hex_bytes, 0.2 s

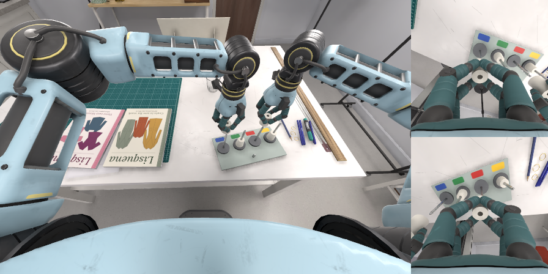R 219 376 325, 0 100 1, 100 0 -6, 0, tips 19 -6 130, 19 8 131, -19 10 130, -19 -7 130. L 72 373 290, 2 100 1, 86 -2 51, 0, tips 19 7 131, 19 -7 131, -19 -9 130, -19 10 131. Base. Head 0 57. Camera 559, 0 84 54, 100 0 0

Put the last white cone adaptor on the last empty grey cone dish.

80080C838800800800FFA8008008008008008008008008008008008007FD807847800800800FFF8008008008008008008008127FD8007F47F3800800800800800
